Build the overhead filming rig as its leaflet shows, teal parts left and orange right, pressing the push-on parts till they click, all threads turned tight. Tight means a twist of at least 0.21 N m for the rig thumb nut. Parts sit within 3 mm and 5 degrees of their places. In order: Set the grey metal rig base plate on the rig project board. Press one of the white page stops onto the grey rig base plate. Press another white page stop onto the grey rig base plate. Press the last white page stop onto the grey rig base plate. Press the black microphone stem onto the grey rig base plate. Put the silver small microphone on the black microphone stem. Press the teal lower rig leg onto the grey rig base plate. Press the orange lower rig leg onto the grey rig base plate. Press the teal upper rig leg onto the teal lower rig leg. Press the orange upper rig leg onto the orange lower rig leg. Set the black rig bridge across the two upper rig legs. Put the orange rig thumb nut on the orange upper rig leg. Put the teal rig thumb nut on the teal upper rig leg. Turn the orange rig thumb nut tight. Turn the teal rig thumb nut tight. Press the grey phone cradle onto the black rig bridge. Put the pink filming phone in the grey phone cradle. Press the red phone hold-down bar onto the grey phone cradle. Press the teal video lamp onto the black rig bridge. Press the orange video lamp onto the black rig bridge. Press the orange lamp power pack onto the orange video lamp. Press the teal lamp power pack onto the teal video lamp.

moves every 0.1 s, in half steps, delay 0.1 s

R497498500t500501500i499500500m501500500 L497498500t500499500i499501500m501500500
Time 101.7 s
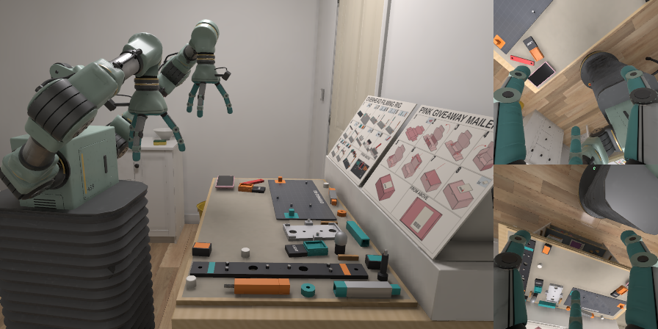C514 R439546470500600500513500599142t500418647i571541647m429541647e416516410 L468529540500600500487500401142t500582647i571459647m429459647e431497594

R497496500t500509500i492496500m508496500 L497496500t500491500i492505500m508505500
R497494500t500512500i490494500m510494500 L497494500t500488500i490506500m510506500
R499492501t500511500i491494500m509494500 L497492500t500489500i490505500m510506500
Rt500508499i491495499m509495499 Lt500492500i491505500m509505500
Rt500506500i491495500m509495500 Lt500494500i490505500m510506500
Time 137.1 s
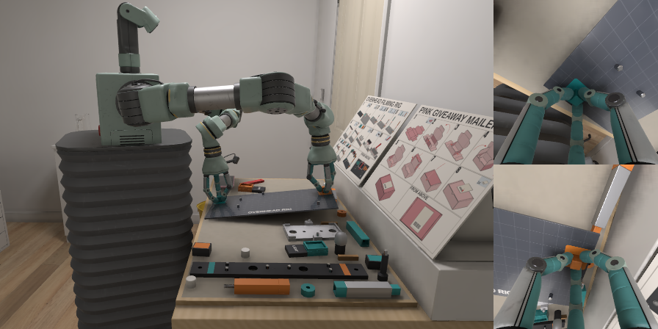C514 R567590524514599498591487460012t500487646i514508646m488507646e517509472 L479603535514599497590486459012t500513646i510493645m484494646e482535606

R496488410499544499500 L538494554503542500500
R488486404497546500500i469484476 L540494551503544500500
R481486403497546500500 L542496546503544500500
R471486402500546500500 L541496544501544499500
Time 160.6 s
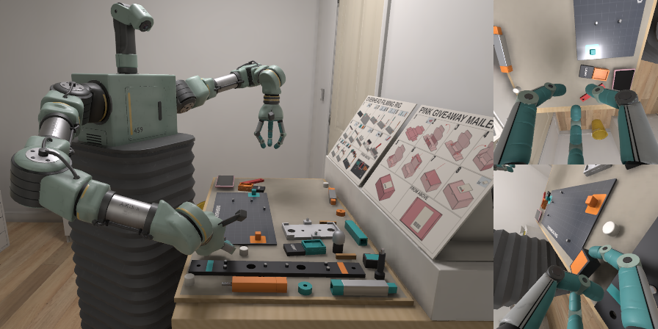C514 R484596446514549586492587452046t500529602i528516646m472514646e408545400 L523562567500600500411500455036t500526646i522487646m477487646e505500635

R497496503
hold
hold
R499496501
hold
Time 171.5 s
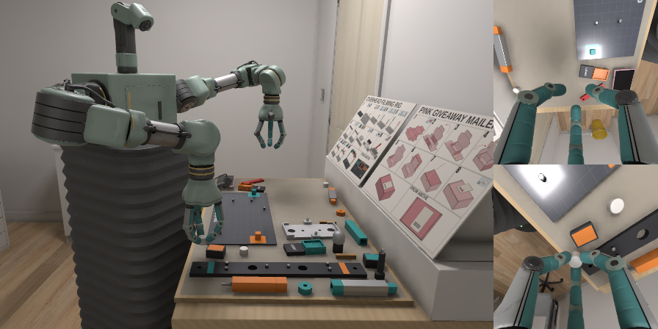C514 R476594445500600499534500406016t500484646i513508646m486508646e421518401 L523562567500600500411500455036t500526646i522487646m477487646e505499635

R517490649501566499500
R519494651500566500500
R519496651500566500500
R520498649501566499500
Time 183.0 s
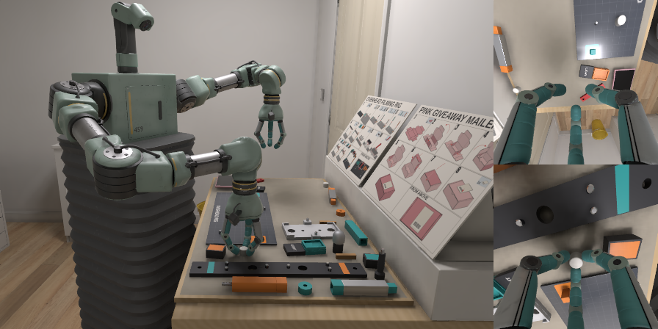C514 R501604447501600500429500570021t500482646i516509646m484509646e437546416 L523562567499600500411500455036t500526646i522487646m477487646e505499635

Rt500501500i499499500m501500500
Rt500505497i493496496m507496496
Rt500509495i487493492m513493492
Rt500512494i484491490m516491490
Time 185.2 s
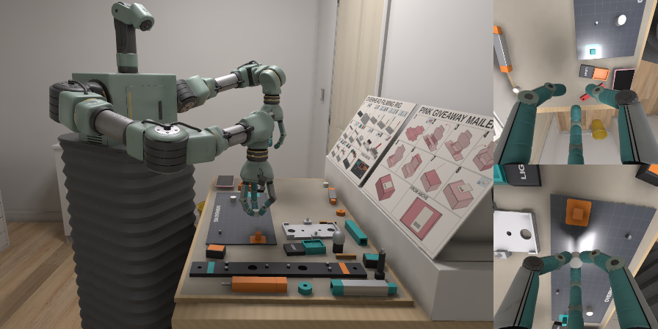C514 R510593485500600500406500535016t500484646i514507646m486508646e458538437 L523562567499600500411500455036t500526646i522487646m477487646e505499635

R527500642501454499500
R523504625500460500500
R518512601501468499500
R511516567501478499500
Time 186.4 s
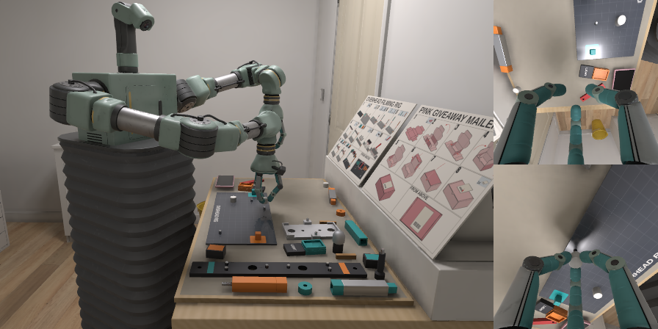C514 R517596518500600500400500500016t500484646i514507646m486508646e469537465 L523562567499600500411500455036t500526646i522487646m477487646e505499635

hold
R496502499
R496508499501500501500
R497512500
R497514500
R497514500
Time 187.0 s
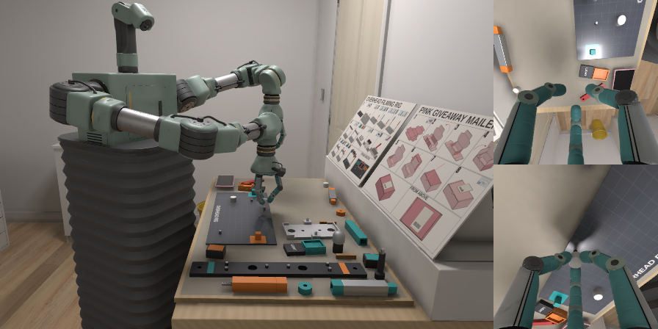C514 R517598517500600501400500500016t500484646i514507646m486508646e469538465 L523562567500600500411500455036t500526646i522487646m477487646e505499635

R496512499
R496512499
R497512497
hold
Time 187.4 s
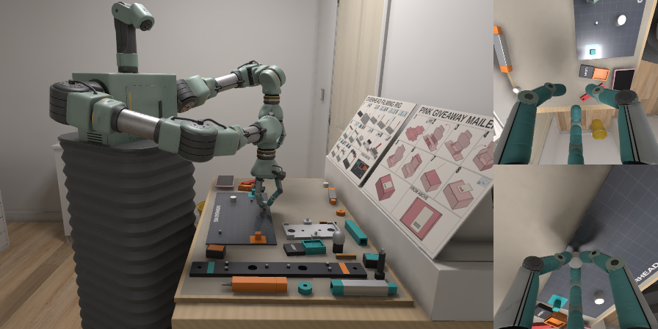C514 R517600518499600501400499500016t500484646i514507646m486508646e469540465 L523562567499600500411500455036t500526646i522487646m477487646e505499635

hold
Ri485493492m514491492
hold
hold
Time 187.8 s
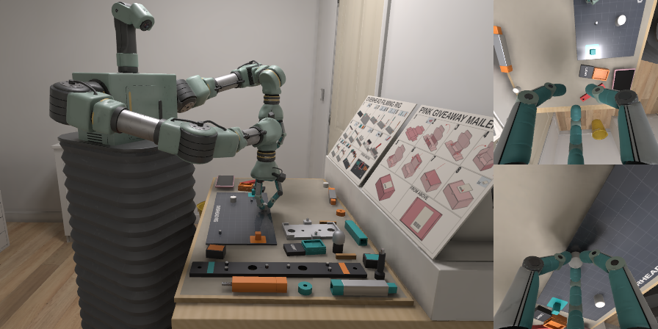C514 R517602517500600501400500500016t500484646i514507646m486508646e469541465 L523562567499600500411500455036t500526646i522487646m477487646e505499635

R497504500t500519489i476488484m524486484
R497510500t500529481i466481471m534480471
R497516500t500530480i465481469m535480469
R496518499m536480469
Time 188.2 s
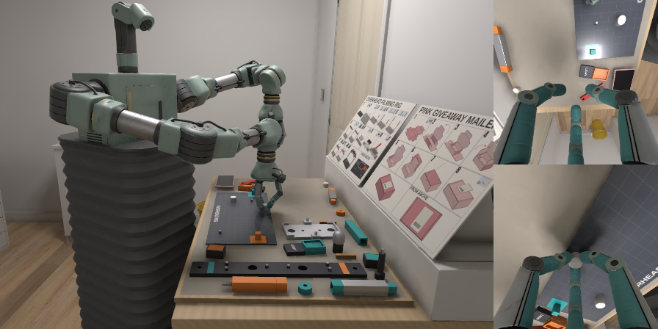C514 R517603518500600501400500500015t500485645i513508645m485507645e469541465 L523562567499600500411500455036t500526646i522487646m477487646e505499635

R496524499t500528481i466480470
R496530499
R494534500
R494540500
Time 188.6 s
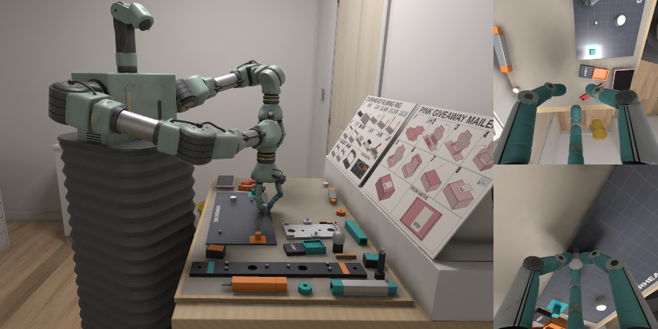C514 R517603517500600501400500500014t500486644i512508645m485508645e469542466 L523562567500600500411500455036t500526646i522487646m477487646e506499635

R494540500
R494534500
R494522500e496522507
R494514497
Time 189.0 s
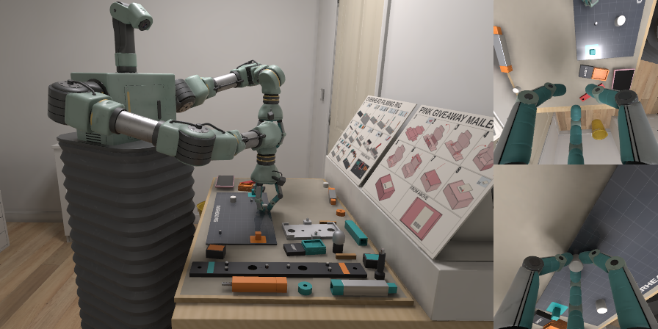C514 R517604518500600501400500500013t500487644i513506644m486508644e469543466 L523562567500600500411500455036t500526646i522487646m477487646e506499635

R494504497
R494496497
R496494499
hold
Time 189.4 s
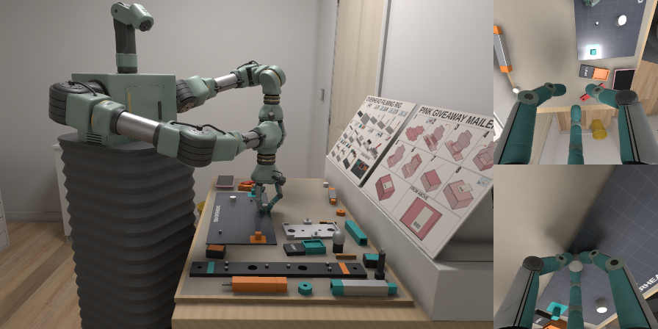C514 R517604518500600501400500500013t500486644i512506644m486508645e468543466 L523562567499600500411500455036t500526646i522487646m477487646e506499635

hold
hold
hold
hold
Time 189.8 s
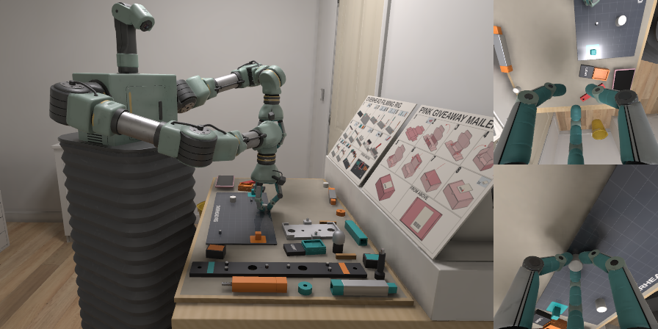C514 R517604518499600501400499500013t500486644i512506644m485508645e468543466 L523562567500600500411500455036t500526646i522487646m477487646e505499635

Rt500515492i481489487m521489487 L509504502501502499500t500498499i497502499m503502499
Rt500500499i499500500m501500500 L524512509500506497500t500490497i487508495m513507495e504518501
Rt500499500i501501500m499501500 L552526518501512496500t500496499i495503498m505503498e506524503
Rt500498500i502501500m498501500 L578538528500518494500t500489496i486508493m514508493e508528497
Rt500498500i502501500m498501500 L599548534501524493500t500505502i507496503m494496503e510534498
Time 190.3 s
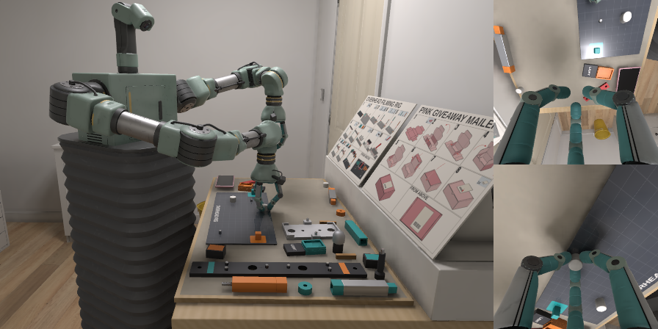C514 R517604518500600501400500500018t500484645i514508645m484508646e468543466 L527564568500600500409501458020t500520644i514492643m485492644e506501635

R497496497t500497500i502501500m498501500 L610554537502526491500
R496488499 L616558539504526490500
R496474496t500497500i503502500m498502500 L618558541502528489500
R487456488t500497501i504503501 L618558541502528489500
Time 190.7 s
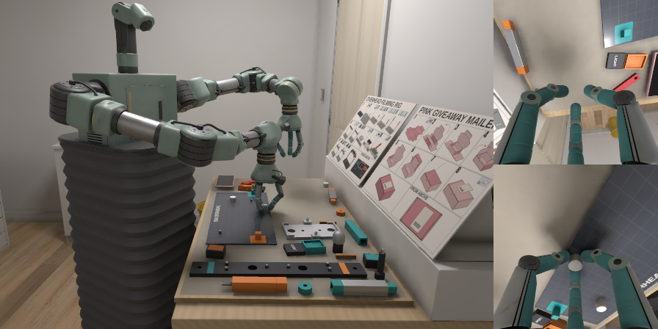C514 R517604517499600501400499500023t500481645i516509645m481510646e468543465 L545573574504600501404504471030t500524646i519489646m481489646e508506634

R475442471t500497501 L618558541501528490500
R451438444t500497501i503502501m499501501 L618558541501526490500
R430442416m499501501 L613558539502526489500
R414450396 L602556534504524490500
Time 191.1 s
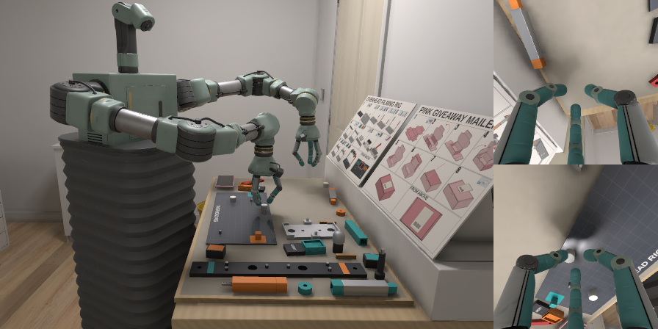C514 R514596514500600501400500500029t500477646i520511646m480511646e468538459 L565583581509600500401509486033t500524646i521488646m479488646e511509630

R403454384e444486372 L582554526502520491500
R399456380 L554544518
R396458380 L529532510500508494500
R395458378499500501500 L512518505500504497500
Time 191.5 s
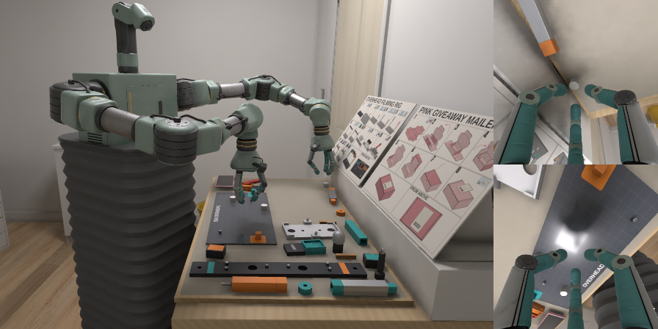C514 R500588496500600501400500500031t500476646i521512646m479512647e459535438 L580592585513599501401513498033t500524646i521488646m479488646e516513623

R395458378
R396458377
R397460378e385474394
R397460378e377472403
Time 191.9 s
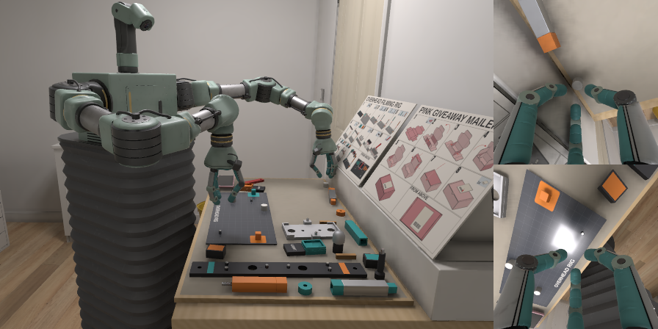C514 R483582476500600501400500500032t500476646i521512646m479512647e444531418 L582595586514599500401514499033t500524646i521488646m479488646e517514622

R397460378e369472415
R397458378e358468421
R397458378 Lm499500500
R397460378
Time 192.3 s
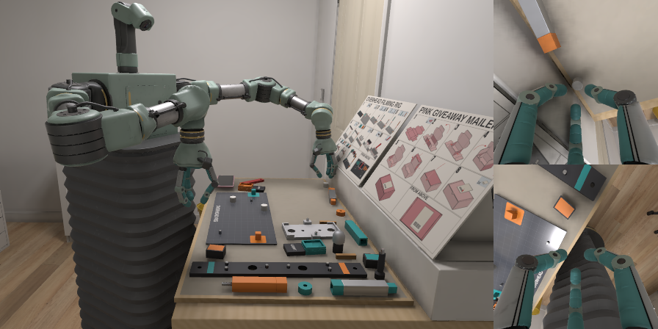C514 R467575456500600501400500500032t500476646i521512646m479512647e422526402 L582595586514599500401514499033t500524646i521488646m479488646e517514622

R397458378
R399458380
R398460381
R402462385
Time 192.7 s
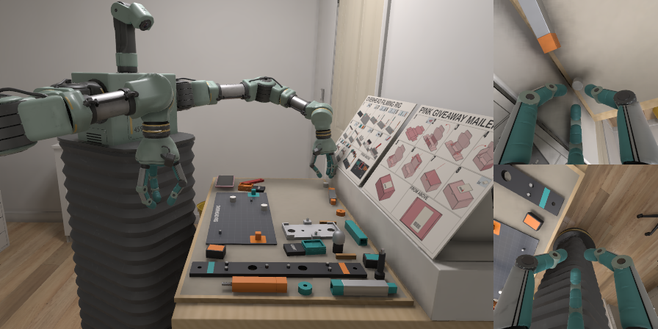C514 R450569436500600501400500500032t500476646i521512646m479512647e394520393 L582595586514599500401514499033t500524646i521488646m479488646e517514622

R409464392
R427470414
R445478439
R469486466
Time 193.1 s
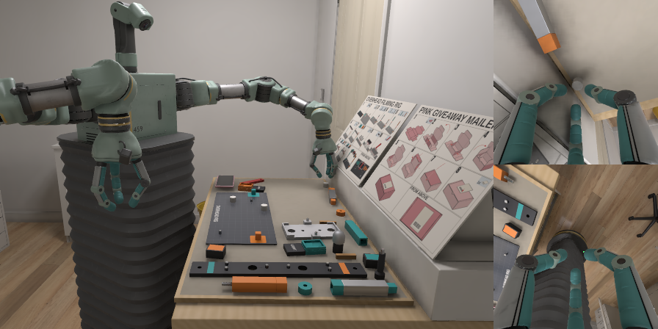C514 R435563418500600501400500500032t500476646i521512646m479512647e370516393 L582595586514599500401514499033t500524646i521488646m478488646e517514622

hold
hold
R497498500
R497498500
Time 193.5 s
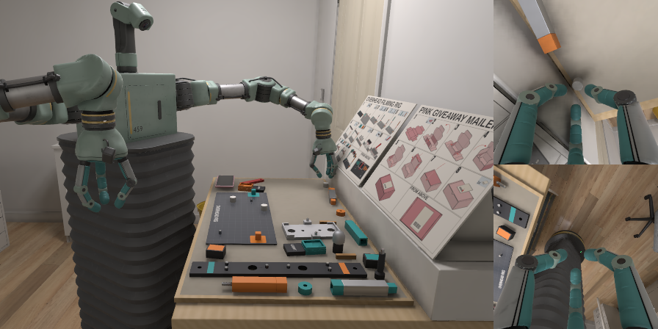C514 R431562414500600501400500500032t500476646i521512646m479512647e365516394 L582595586514599500401514499033t500524646i521488646m478488646e517514622

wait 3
R499498501 L496496499
R500498503
hold
hold
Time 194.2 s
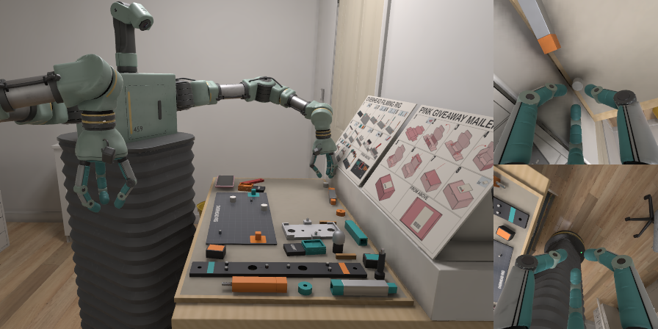C514 R431562414500600500400500500032t500476646i521512646m479512647e365516394 L582595586514599500401514499033t500524646i521488646m478488646e517514622

hold
L499502501
L499508501
L500520503
L500528503
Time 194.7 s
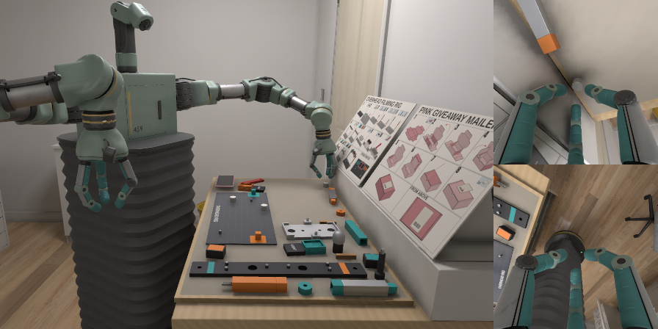C514 R432562414500600500400500500032t500476646i521512646m479512647e365516394 L582596586514599500401514499033t500524646i521488646m478488646e517514622

L500534503
L499534501
L499530501m501499500
L500522500
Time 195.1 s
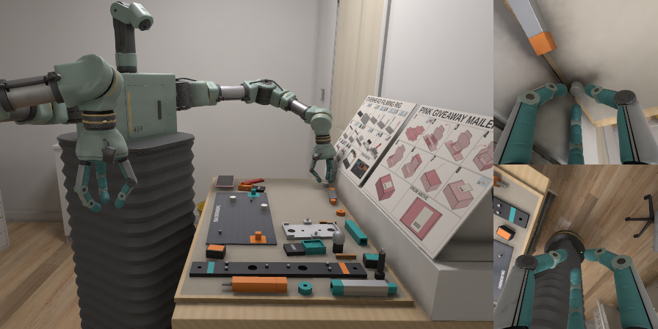C514 R432562414500600500400500500032t500476646i521512646m479512647e365516394 L582601586514599500401514499033t500524646i521488646m478488646e518517621

hold
hold
hold
Lt500496500i497501500m504501500
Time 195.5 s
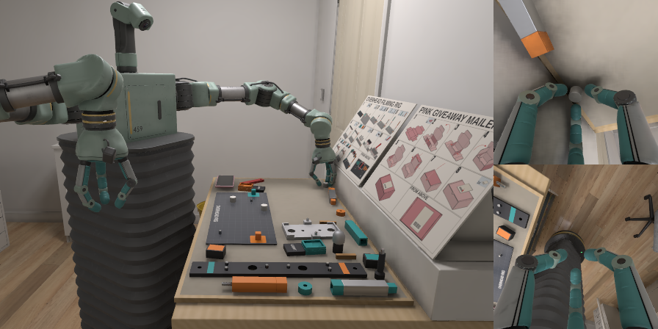C514 R431562414500600500400500500032t500476646i521512646m479512647e365516394 L582604586514599500401514499033t500524646i521488646m479488646e518518620

Li496502500m504502500
Lt500495500i496502500m504502500
L497498500t500495500i496502500m504502500
Lt500495500i496502500m504502500
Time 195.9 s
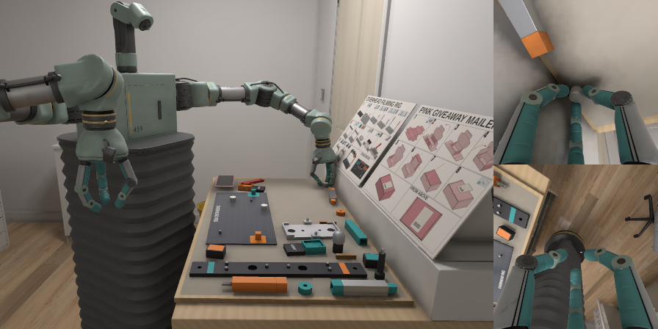C514 R432562414500600500400500500032t500476646i521512646m479512647e365516394 L582604586514599500401514499024t500520646i518490646m482490646e518518620

Lt500495500i496502500m504502500
Lt500495500i496502500m504502500
Lt500498499i496502498m504502498
Lt500493496i490506494m510506494
Lt500489493i484509490m516509490
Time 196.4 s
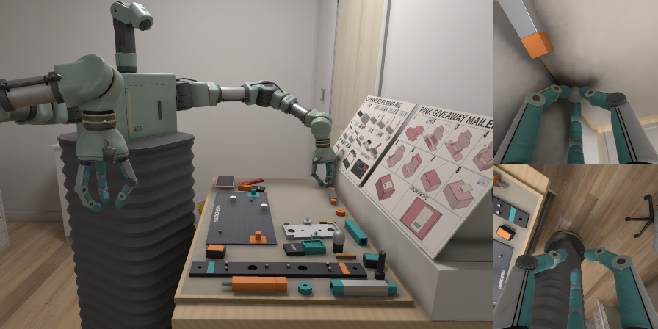C514 R432562414500600500400500500032t500476646i521512646m479512647e365516394 L582604586514599500401514499018t500516647i515491647m485491647e518518620

Lt500488494
Lm516508491
hold
hold
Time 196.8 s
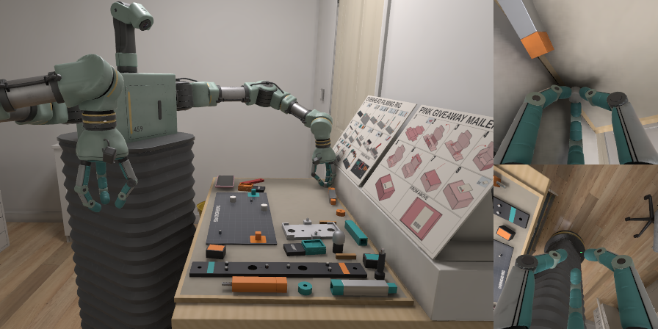C514 R432562414500600500400500500032t500476646i521512646m479512647e365516394 L582604586514599500401514499016t500515646i514492646m486492646e518518620

L497490500
L494480500500498500500
L487468493500492500500
L474462484499482501500
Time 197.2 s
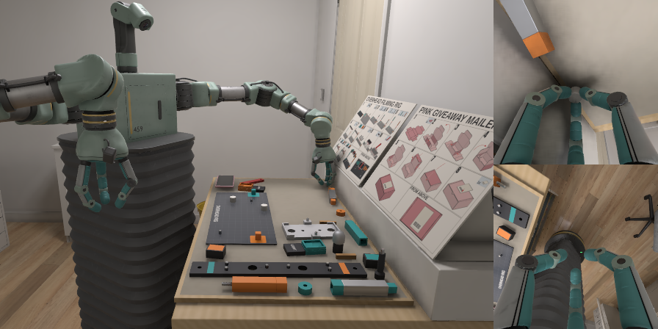C514 R432562414500600500400500500032t500476646i521512646m479512647e365516394 L582603586514599500401514499016t500515646i514492646m486492646e518518621

L451464468497466503500
L429470453497452506500
L410480441497440506500
L401484433499432507500
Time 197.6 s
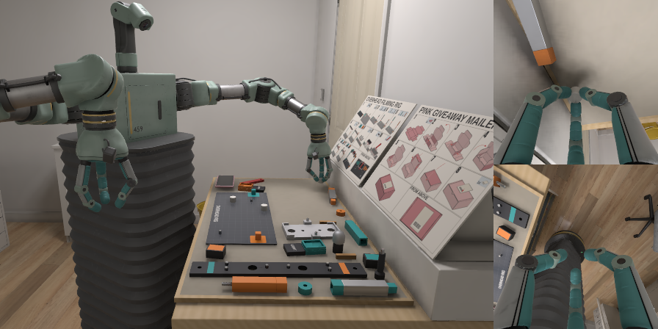C514 R432562414500600500400500500032t500476646i521512646m479512647e365516394 L574598581512599502403512479016t500515646i514492646m486492646e517515623

L397488432499428507500
L395488431500426506500e511488480
L395490431500426506500
L395490431500426506500
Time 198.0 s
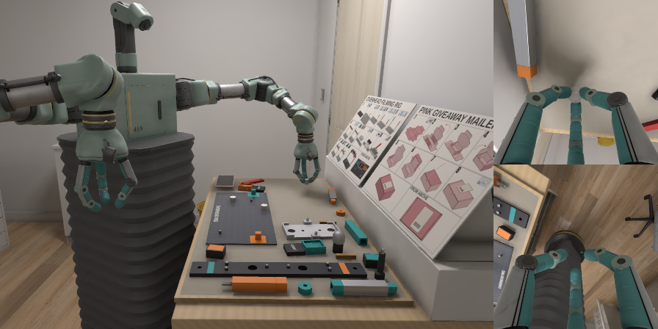C514 R432562414500600500400500500032t500476646i521512646m479512647e365516394 L557596570507600505418509443016t500515646i514492646m486492646e517513623

L394490432502426504500
L394490432502426504500
L394492432504426504500
L395490431504424504500
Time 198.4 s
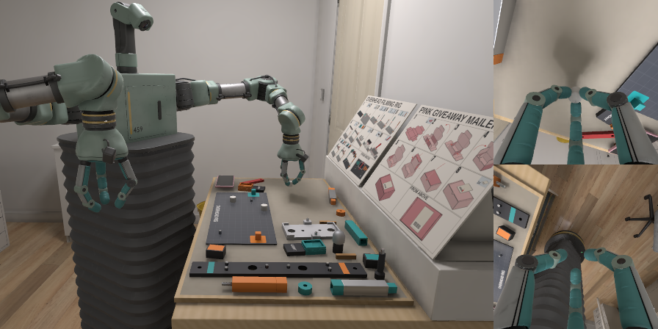C514 R432562414500600500400500500032t500476646i521512646m479512647e365516394 L540595558502600508448508415016t500515646i514492646m486492646e519513618

L395490431506424503500
L395490431506426503500
L394492432507426501500
L398494433509428502500
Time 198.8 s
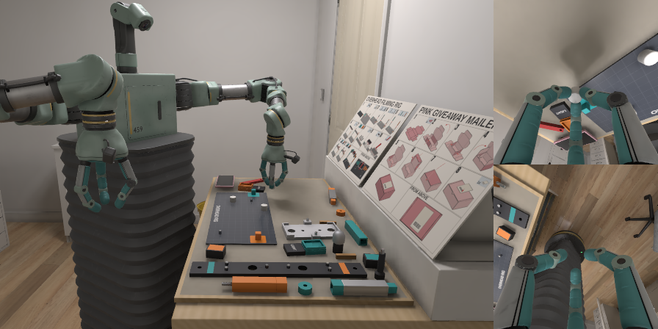C514 R432562414500600500400500500032t500476646i521512646m479512647e365516394 L523594547497599511487511401016t500515646i514492646m486492646e523514609

L411502443507436501500
L427508455507448501500
L451514471504466501500
L471516484501480501500
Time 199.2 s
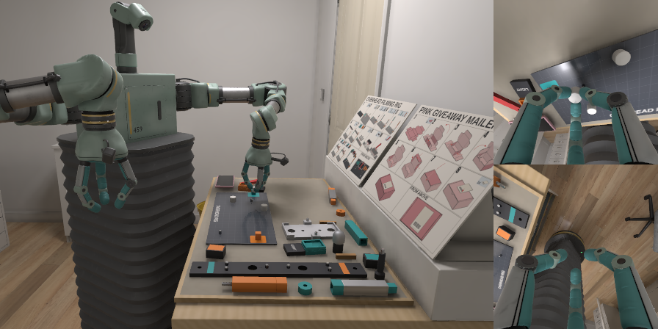C514 R432562414500600501400500500032t500476646i521512646m479512647e365516394 L509594537492599514521515403016t500515646i514492646m486492646e527518598

hold
hold
hold
hold
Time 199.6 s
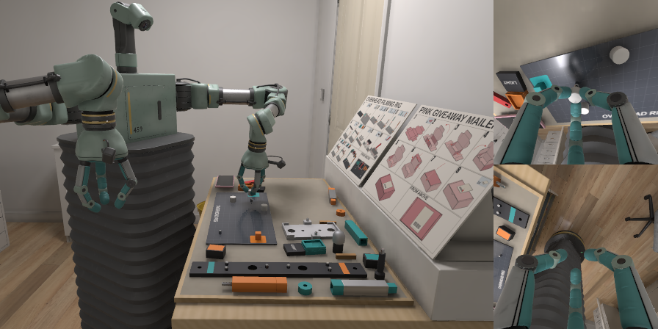C514 R432562414500600501400500500032t500476646i521512646m479512647e365516394 L506596536491599513526515405016t500515646i514492646m486492646e527521595

hold
hold
hold
L500500503
L502500504
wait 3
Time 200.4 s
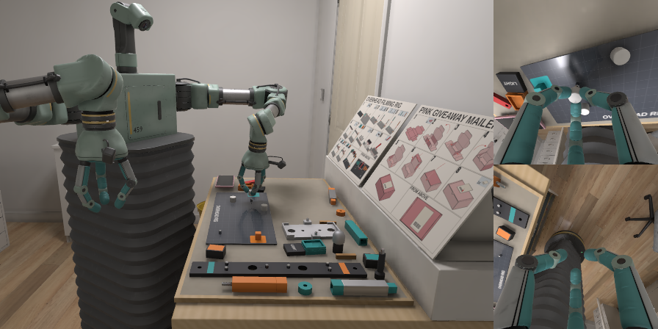C514 R431562414500600501400500500032t500476646i521512646m479512647e365516394 L507596536491599513526515405016t500515646i514492646m486492646e527521595

L497504503500500497500
L497510503498500496500
L496514504
L497516503
L497514503
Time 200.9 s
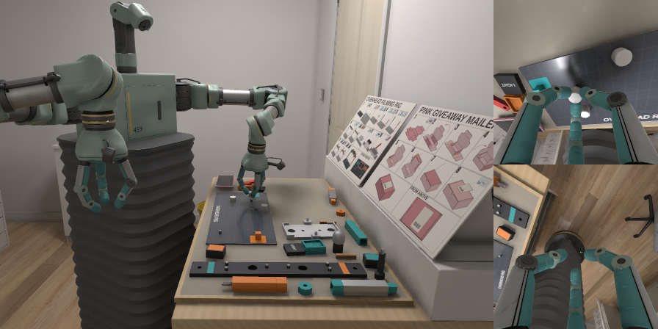C514 R431562414500600501400500500032t500476646i521512646m479512647e365516394 L506598536492599513527515405016t500515646i514492646m486492646e527522595

L499514501
L499512501
L499514501
hold
